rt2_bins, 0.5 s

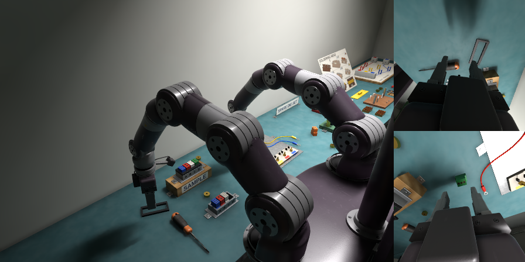R 548 -250 102, -1 0 -100, -39 -92 0, 54. L 524 225 133, 1 0 -100, 90 -43 1, 54. Base. Camera -140 566 817, 66 -56 -50, -67 -75 -4

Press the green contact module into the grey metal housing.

0 134 119 114 128 128 147 109 128 128 128 128 128 128 109 128 128 128
